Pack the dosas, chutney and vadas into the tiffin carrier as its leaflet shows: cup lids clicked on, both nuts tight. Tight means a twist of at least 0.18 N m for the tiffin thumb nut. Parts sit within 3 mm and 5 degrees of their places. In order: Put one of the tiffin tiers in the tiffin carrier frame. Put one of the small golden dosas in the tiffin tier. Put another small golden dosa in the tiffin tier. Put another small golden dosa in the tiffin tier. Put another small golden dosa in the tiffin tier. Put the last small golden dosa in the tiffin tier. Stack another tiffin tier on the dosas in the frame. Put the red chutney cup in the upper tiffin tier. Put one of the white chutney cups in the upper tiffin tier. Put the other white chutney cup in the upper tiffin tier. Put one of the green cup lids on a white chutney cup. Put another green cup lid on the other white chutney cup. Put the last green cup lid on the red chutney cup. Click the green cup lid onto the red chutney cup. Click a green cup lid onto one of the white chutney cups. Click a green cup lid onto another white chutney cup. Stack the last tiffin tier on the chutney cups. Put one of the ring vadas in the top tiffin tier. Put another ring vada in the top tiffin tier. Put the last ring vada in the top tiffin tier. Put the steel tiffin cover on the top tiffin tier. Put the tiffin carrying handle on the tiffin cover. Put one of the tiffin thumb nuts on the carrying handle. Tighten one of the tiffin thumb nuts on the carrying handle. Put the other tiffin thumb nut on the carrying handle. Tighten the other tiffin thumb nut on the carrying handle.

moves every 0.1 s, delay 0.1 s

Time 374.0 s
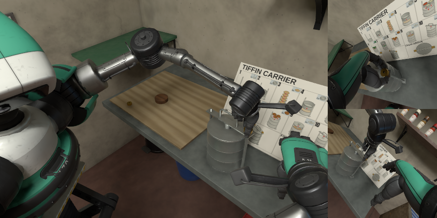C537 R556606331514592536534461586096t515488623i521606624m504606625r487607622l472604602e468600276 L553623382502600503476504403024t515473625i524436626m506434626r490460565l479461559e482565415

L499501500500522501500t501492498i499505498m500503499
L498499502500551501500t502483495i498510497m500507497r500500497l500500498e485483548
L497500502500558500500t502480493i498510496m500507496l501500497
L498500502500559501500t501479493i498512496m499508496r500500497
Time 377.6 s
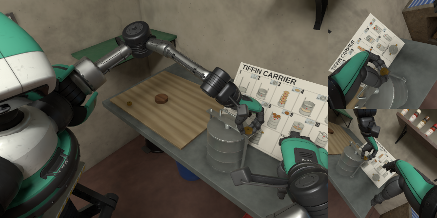C537 R556606331514592536534461586096t515488623i521606624m504606625r487607622l472604602e468600276 L553624382503600501402503480018t516469624i523435625m506437624r490460557l479460552e472566439

L500500500499551500500m500506498l500499499
L501500500499541500500t500490497i499506498m500504498
L501500500499523499500t500499500i500501500m500501500l500501500
L500500500500501499500t500501500i500499500m500499500r500501500
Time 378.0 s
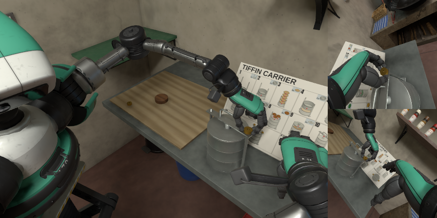C537 R556605331514592536534461586096t515488623i521606624m504606625r487607622l472604602e468600276 L553624383503600499410503543019t516470624i523435625m506437624r490459557l478459551e466571449

L499500500500478500500t500501500i500498500m500498500
L499501499500461501500t500501500i500498500m500498500e508494489
L499500499500451500500t500502500i500498500m500498500
L500499499500445499500m500498500
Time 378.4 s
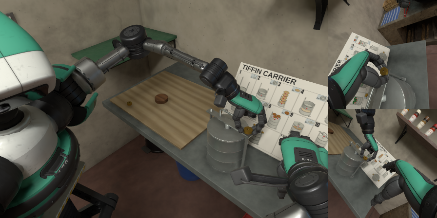C537 R556606331514592536534461586096t515488623i521606624m504606625r487607622l472604602e468600276 L553624383503600500401503510024t516472624i524432625m506434625r490460557l478460551e467570448

L500498499501442499500
L500499499501441499500t500502500i500501500r500501502l501500503e526489450
L500499499501440499500i500501500m500499500r500499505e525492444
L501498499501440499500t500499500i500501500m501500500r500500509l501501508e522496440
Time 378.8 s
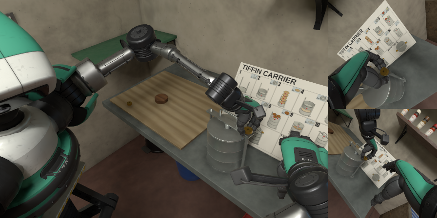C537 R556606331514592536534461586096t515488623i521606624m504606625r487607622l472604602e468600275 L553624382503600502424503435027t515474624i524431625m506433625r490460558l479460553e476567433

L500499498501441500500t500496500i500505500m501504500l500501506
L500499498501443500500t500499500
L499500498500460500500t500501500i500505500m500504501
L499500499500482500500t500496499i500502499m499500500
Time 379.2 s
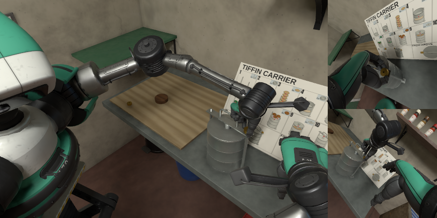C537 R556606331514592536534461586096t515488623i521606624m504606625r487607622l472604602e468600276 L553624382501600504494504400023t515473624i524435626m507436625r490460566l479461559e484569410

L499500500500496500500t502481495i498509497m499507497r500499498l500500498
Lt503468487i497515494m499513493r500500497l501500497
L499499500t504465485i497518493m500515493
L499499500501502500500t504467486r500500497l501499497
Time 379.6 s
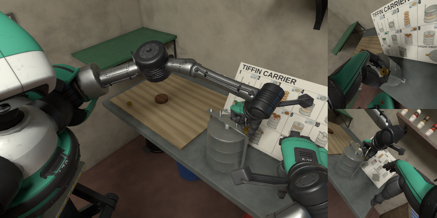C537 R556605331514592536534461586096t515488623i521606624m504606625r487607622l472604602e468600276 L553624382500600503502503400018t515470623i523436625m506437624r490460564l479461557e485571405

L500499501500518500500t504470488i498518494m500513495r500500497e496489517
L500499502500540501500t502478492i498514496m499509497l500500498
L499499502500554501500t502481494i498512497m499508497r500500497l500500498
L499500502500558500500i498511497l500500498e481489556
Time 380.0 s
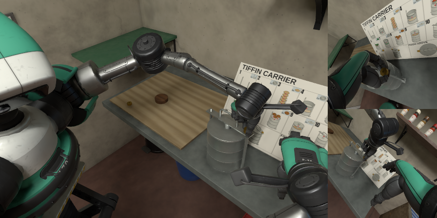C537 R556605331514592536534461586096t515488623i521606624m504606625r487607622l472604602e468600276 L553624382501600504466504406018t515470624i524436625m506438624r491460561l479460555e484568412

L499500502499559500500t501481494m500507497r500499497l500499498
L499500502500559501500t501482494m500506497l500499498
L500500501500559501500t500483495r499499498e474509550
L500501501499558500500m500505498l500499499
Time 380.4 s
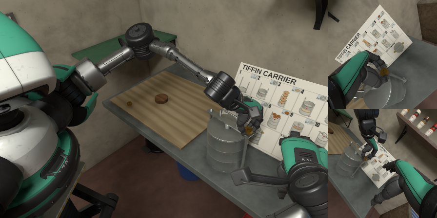C537 R556605331514592536534461586096t515488623i521606624m504606625r487607622l472604602e468600275 L553624382503600502408503461019t516470624i524436626m506438624r491459558l479459552e475566435

L500501501499555500500i498511497r499499499
L500501501499551500500m500506498
L500500500499541500500t500490497i499507498m500504499e491510513
L500500500499523499500t500499500i500502500m500501500
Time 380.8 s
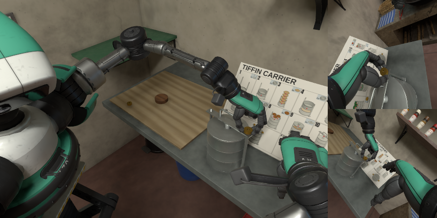C537 R556605331514592536534461586096t515488623i521606624m504606625r487607622l472604602e468600275 L553624382503600499406503533019t515470624i524435626m506437625r490458557l478459551e467572448

L500500500500501499500t500501500i500499500m500499500r500501500
L499501500500478500500t500501500
L499501500500461501500t500502500i500498500m500498500e508496490
L499500499500451500500t500502500i500498500m500498500
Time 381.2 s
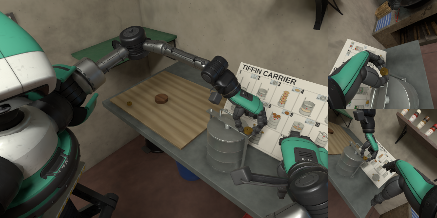C537 R556605331514592536534461586096t515488623i521606624m504606625r487607622l472604602e468600275 L553624382503600499404503526023t515472624i524434626m506434625r490459557l478459551e466572449

L500500500500445499500t501502500i500497500m500498499
L500499499501442499500i500498499m500499499
L500499499501441499500t500501500r500500502l500501501e527489449
L500498498501440500500m500499501r500500504l500500503e525490443
